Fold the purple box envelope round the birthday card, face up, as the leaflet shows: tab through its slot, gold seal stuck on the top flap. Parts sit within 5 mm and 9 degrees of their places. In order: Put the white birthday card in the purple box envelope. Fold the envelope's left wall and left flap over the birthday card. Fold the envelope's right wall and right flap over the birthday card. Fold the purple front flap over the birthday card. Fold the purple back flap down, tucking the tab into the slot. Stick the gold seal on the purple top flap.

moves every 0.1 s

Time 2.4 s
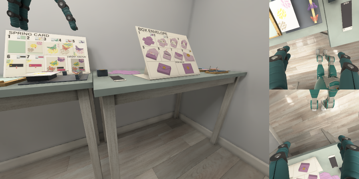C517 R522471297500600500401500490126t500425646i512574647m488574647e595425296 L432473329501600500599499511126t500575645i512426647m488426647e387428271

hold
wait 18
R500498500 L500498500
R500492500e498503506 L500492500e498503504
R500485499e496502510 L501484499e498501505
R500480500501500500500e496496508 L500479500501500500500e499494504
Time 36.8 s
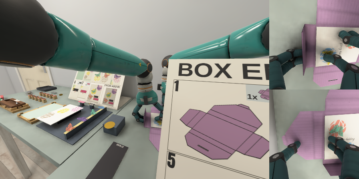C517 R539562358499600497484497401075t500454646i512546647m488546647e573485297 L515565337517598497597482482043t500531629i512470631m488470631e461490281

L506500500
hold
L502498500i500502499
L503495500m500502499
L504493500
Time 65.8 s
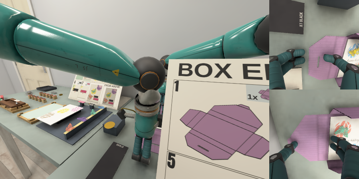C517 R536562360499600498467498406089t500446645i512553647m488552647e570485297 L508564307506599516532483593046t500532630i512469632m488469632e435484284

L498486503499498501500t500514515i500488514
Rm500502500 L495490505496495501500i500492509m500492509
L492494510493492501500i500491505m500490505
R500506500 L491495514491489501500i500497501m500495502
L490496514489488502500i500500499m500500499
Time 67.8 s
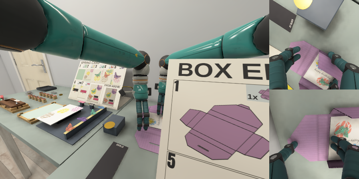C517 R536562360499600498467498406090t500446645i512553646m488554646e570485297 L504557328502598479490521597075t500547645i512455646m488455646e457484284

L509497497
L509499497t500499500
L508501498
L506502498
Ri500501500 L502501500
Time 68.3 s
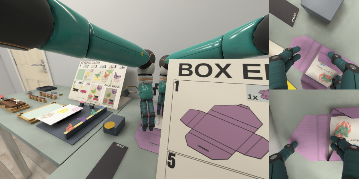C517 R536562360499600498467498406090t500446645i512553647m488554646e570485297 L508557327502598480490520597075t500547645i512455646m488455646e460484283

L497500501t500502500i500496500m500496500
L491499502t500503500
L486499502t500504500
L484497492
L485495480t500501500
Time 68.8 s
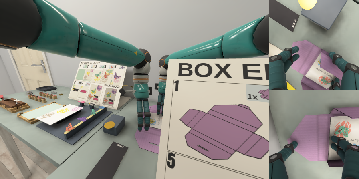C517 R536562360499600498467498406090t500446645i512553647m488554646e569485297 L503556325502598480490520597082t500551645i512451646m488451646e452483284

L490495478501503500500
L498497482502506500500
L507500487504510500500
L513503492506513499500t500499500
L516503494506514499500
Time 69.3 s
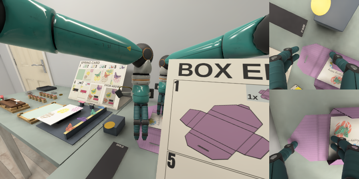C517 R536562360499600498467498406090t500446645i512553647m488554646e570485297 L504554317500599487504513599083t500551645i512451646m488451646e443481285

L516503494506514499500
L516503494507514499500
L515504495507513499500
L514505497506511499500
L512506499504509499500
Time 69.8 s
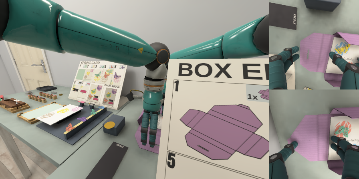C517 R536562360499600498467498406090t500446645i512553647m488554646e570485297 L512556314500600499529501596082t500550645i512451646m488451646e446481285

L507509502502505500500
L503511505
L502510505
L501508503
L500505501
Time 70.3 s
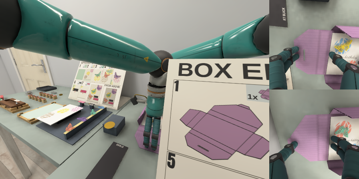C517 R536562360499600498467498406090t500446645i512553647m488554646e570485297 L515561316500600501533499594081t500550645i512451646m488451646e450483285

L500504500
Lt500501500
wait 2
R500500500 L500505500t500501501m500500501
R500494500501501500500t500504500i500496500m500494500 L500506500
R501488499501505500500t500512496i500489496m500486495 Lt500502501
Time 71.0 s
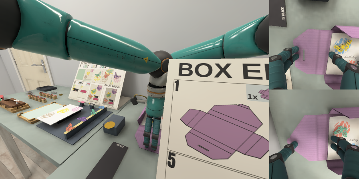C517 R536561360500600498467498406089t500446645i512553647m488553646e571484297 L515561316501600502533498594081t500549645i512451646m488451646e450483285

R502485497500510501500i500489497m500487494
R502486495499514502500t500508496i500487490m500491494
R503487495499516503500t500506494i500494493m500494493
R503487494499517503500t500506493i500496494 Lm500501500
R503488494498517503500t500504498i500501502m500499500 Lt500503500
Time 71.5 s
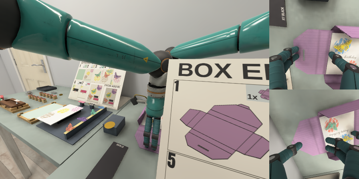C517 R537553357496600499443496418058t500461638i512537637m488536637e579480296 L515561316501600502533498594081t500549646i512451646m488451647e450483285

R502492493498518503500t500504500i500498501m500498501e514492497
R503496492498518503500t500500499i500499498m500500499
R503497491498518502500t500499501i500499499m500499499 Lt500503500m500501501
R503498490498519503500t500501501i500497498m500497498
R503499491499519503500t500500498i500500498m500500499
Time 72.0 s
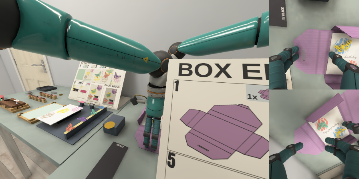C517 R538549352490599498419491443055t500463638i512535637m488535636e588478294 L515561316501600502533498594082t500550646i512451646m488451646e450483285

R503500491498519503500t500501499i500499500m500499500 Lt500503500
R503500490498519503500t500499497i500501499m500502500
R503500490498519503500
R503499490498519503500i500501499
R503499491498519503500
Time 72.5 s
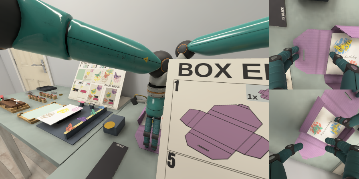C517 R540549346485599501404485476054t500464634i512535636m488535636e596478290 L515561316501600501533498594083t500551645i512451646m488451647e450484285

R502499491499519503500
R503500490499519502500e513495493 L500506500500500500500t500500501
R503500490498518503500e513494493
R502499490498518503500
R502502491498518503500 Lm500502501
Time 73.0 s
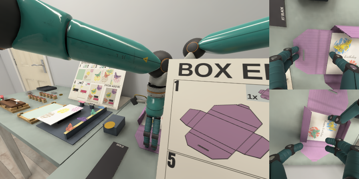C517 R541548341481598505403480512055t500463634i512536636m488536636e604476286 L515561316501600502533498594083t500551646i512451646m488450647e449484285

R502503493499516503500 Lt500499500
R500507495499512502500
R497511497499508501500
R494511500499505500500 Lm500503500
R493508503
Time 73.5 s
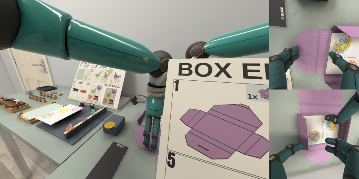C517 R540552338479597507408478532055t500463634i512536636m488536636e606478285 L515561316501600502533498594083t500551646i512451646m488450647e449483285

R494505504
R494505503 Lt500499500m500504501
R494506502
R495507502 Lt500498500
R496508502
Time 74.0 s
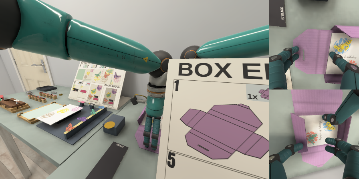C517 R537555339479598507408478532055t500463634i512536636m488536636e602480287 L515561316501600502533498594083t500551645i512451646m488450647e450483285

R497508502 Lt500498500
R498508502 Lm500505501
R500508501
R503507499
R505505498
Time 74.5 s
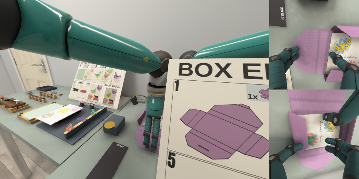C517 R536558340479598508408478532054t500464634i512536636m488536636e601482287 L515561316501600501533498594083t500551645i512451646m488450647e450484285

R506504498t500499501 Lt500497500
R506504498
Lm500506500
R500500501500500501500t500498501
R496495502
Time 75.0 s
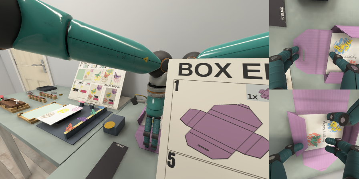C517 R538559339480598507408478532054t500464634i512536636m488536636e603482286 L515561316501600501533499594083t500551645i512451646m488450646e450484285

R494491503 Lt500496501m500506501
R496485504
R499481505
R498482508499501497500t500501500
R493485511497501494500
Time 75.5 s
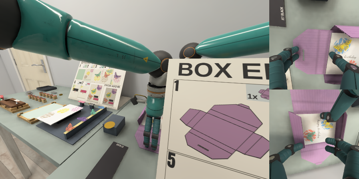C517 R536551341481598507408479533056t500463635i512536636m488536636e601478288 L515561316501600502533498594083t500551646i512451646m488450646e449483285

R487489515496502491500 Lm500507501
R485494516495502490500e461492519 Lt500496500
R490497510497501493500
hold
hold
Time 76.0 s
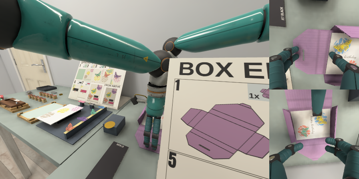C517 R531547347493600502407493536055t500463635i512536636m488536636e588475294 L515561316501600501533498594083t500551645i512451646m488450647e450483285

hold
R500501501 Lt500496501m500508501
hold
R497501501499501498500
R487501503497503493500
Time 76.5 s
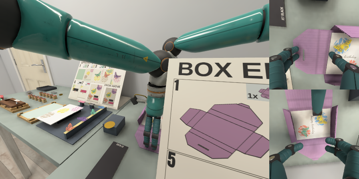C517 R531547347494600502407494536055t500463635i512536636m488536636e586475295 L515560316501600502534498594082t500550646i512451646m488451647e449483285

R477501506494504488500
R473501507493505485500
R474502506494505485500
R481504502496504489500 Lt500497500
R489508499498502494500 Lm500508500
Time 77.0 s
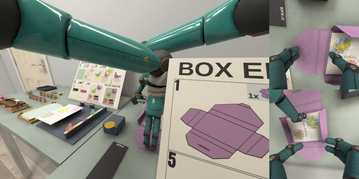C517 R519548349518598491412520543055t500464635i512536636m488536636e556476299 L515560316501600502533498594082t500550646i512451646m488451647e450483285

R495510498499501497500
R499511496
R504510496
R507508497
R507505498 Lt500497500m500506500
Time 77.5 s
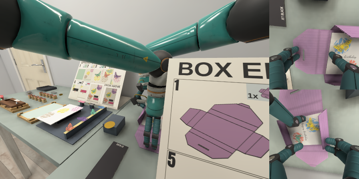C517 R519552347521597490413523544055t500464635i512536636m488536636e555479298 L515561316501600502533498594081t500550646i512451646m488452646e449483285

R507505498 Lm500505501
R507505499
R506505499
R504506499 Lm500504501
R503508499
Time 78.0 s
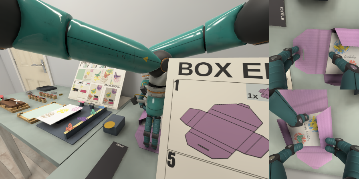C517 R522555346520597490413523544055t500464635i512536636m488536636e559480298 L515561316501600502533498594081t500549645i512451646m488452647e449483285

R502508500 Lt500498500
R500507501
R497506502 Lm500503500
R495505502
R494504502 Lm500503501
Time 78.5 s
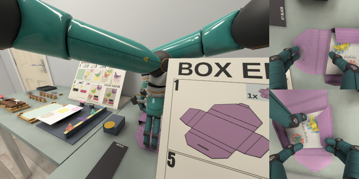C517 R522558346520597490413523544054t500464635i512535635m488535635e558482298 L515561316501600502533498594081t500550645i512451646m488452646e450483285

R495504502 Lm500502501
R497503501 Lt500498501
R500501500
R504497499i500502501
R507492499 Lm500501501
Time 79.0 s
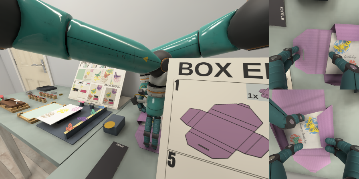C517 R520559346520597490413522544054t500464635i512535635m488535635e557482298 L515561316501600502533498594081t500550646i512451646m488452647e449483285

R506487501e507488501 Lt500499500
R503483503
R502480504i500499500 Lm500501501
R502481504
R501489503
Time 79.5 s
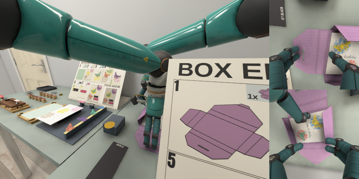C517 R523549347520597490413523544055t500464635i512536636m488535636e559476299 L515561316501600501533498594081t500549645i512451646m488452647e450484285

Lm500500501
hold
hold
R503500504500492501500t500497503i500505507m500505507 Lt500500501m500499500
R506500508499484502500t500486511i500510510m500510510
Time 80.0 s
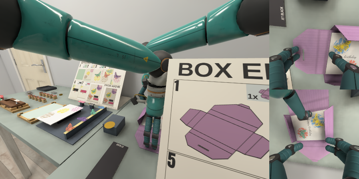C517 R523548348520598491411522539057t500463635i512537637m488537637e560476299 L515561316501600501533498594081t500550646i512451646m488452647e450484285

R507501509499482503500t500484510i500516509m500516509
R506501507499482503500m500512505 Lm500498500
R504501505499485502500
R503501504500489502500 Lt500501500
R503501504500490502500t500499500
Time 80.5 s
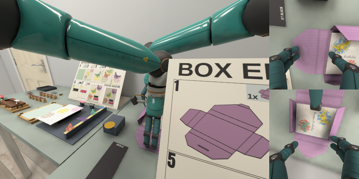C517 R526548352518598495402518509089t500447645i512552646m488553647e562476299 L515561316501600502533498594081t500549646i512451646m488452646e449483285

R504500504499490501500t500499500 Lt500501499
R503501503499489501500 Lm500498501
R503501502500489502500
R503501502500489502500 Lt500501500m500497501
R503501503499489502500
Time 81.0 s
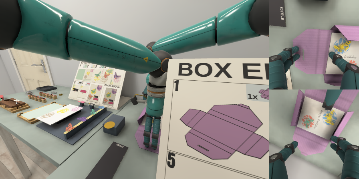C517 R528548353515599497402515488089t500446646i512552646m488553647e565476299 L515561316501600501533498594081t500550645i512451646m488452647e450484285

R502502502499489501500
R503502502499489501500e504497500
R503501502500490502500 Lt500501501m500496501
R503500503500490502500
R503501503499489501500
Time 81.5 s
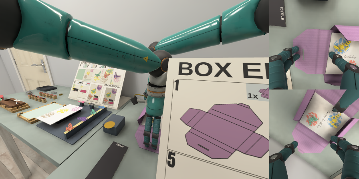C517 R529549354513599499406512468089t500446646i512553646m488553647e568475299 L515560316501600501533498594081t500550646i512451646m488452647e450483285

R503502502499489501500 Lt500502500
R503501502499490502500
R503501503499490502500 Lm500495500
R503501503500490501500
R503501502500489501500 L499506499
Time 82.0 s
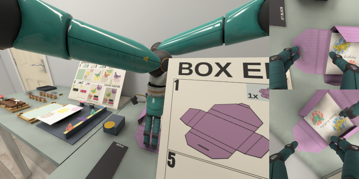C517 R531549355510599500414509450089t500446646i512553646m488553647e570476298 L515560316501600501533498594082t500551645i512451646m488452647e450483285

R503501502500489502500 L499502498m500495500
R503501502499490502500 L499497498t500496500i500505500m500501500
R503500502499490501500 L499493499t500489493i500513490m500511492
R503500502500489501500 L499491500t500487491m500511494
R503502502500489502500 L499494499t500491491i500513486m500513487
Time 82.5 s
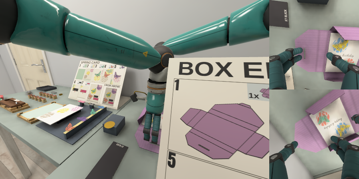C517 R532549356507600501426506433089t500446646i512553646m488553647e572476298 L515557316501600502533498594060t500540639i512464638m488461641e449482285

R503502502499490502500 L498497497501500500500t500490489i500504493m500511489
R503502502499490501500 L496501495502500499500t500492492i500503495m500504493
R502503502499489501500 L494504493503500499500i500502498m500503496
R503503502499488502500 L494506492504500499500t500499503i500502499m500499500
R503503502500488502500 L494506491504500498500t500499506i500506497m500506498
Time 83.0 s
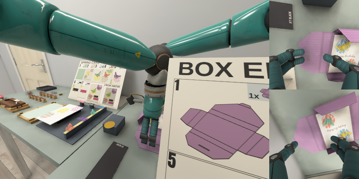C517 R534550358504600500442503419089t500446646i512553646m488553647e573478298 L512558312502600507533492594045t500531632i512470631m488469632e444481285

R504507503500488502500e500501499 L494506491503500498500t500504503i500501499m500502499
R503512503499488502500e497504499 L494506492503500499500t500500496m500501499
R503514503499487502500 L494505492504500499500t500500497i500500501m500501500
R504517503499487502500 L494506491503500498500t500494497i500505499m500505498
R503514503500490501500 L494505492503500499500t500499499i500499501m500499500
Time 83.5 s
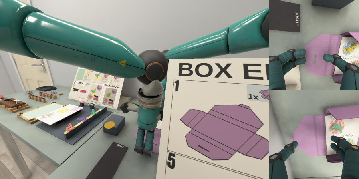C517 R536557359500600499463499407089t500446646i512553646m488553647e572481297 L509561308505599514533485593039t500529630i512473630m488474630e437482285

R501513501500493501500 L495506494503500499500t500497498i500501500m500501500
R501512500 L498507496t500502499i500497501m500497501
R501510500 L499507498
R500507501 L500505500
R500505500 L500504500
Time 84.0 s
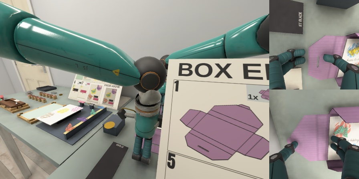C517 R536562360500600499467499406090t500446646i512553646m488554647e571484297 L508564307506598516533483593043t500531629i512471631m488471630e435484284

R499505500
hold
Rm500499500
Ri500500501 L500502500m500498501
Li500498501
R500504500
hold
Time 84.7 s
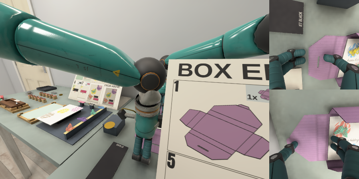C517 R536562360499600498467498406090t500446646i512553646m488553646e570485297 L508565307506599516533483593042t500531629i512472630m488472630e435484284

R500505500 L501501504i500497501m500497501
R500506500 L502501507m500497501
L503501509i500498501m500498501
L503501508m500499501
Rm500499501 L502500506i500500501m500499502
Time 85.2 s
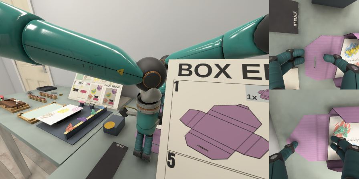C517 R536562360499600498467498406090t500446646i512553646m488553646e570485297 L509564309506599516533483593045t500531629i512469630m488469630e437484285

L501499504m500500501
L501496503i500501501m500501501
Ri500501501 L501492502
L501487503i500502500
L501483504i500503499m500503500
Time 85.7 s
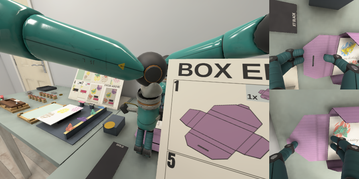C517 R536562360499600498467498406089t500446646i512553647m488553647e570485297 L509561310506599516533483593046t500531629i512468632m488468632e437482285

Rm500499500 L502479507i500504499
L504477510501500500500m500504499
L505477514502499499500i500504499
L506479516504499498500i500505498m500505498
Ri500502501 L506480518506497498500
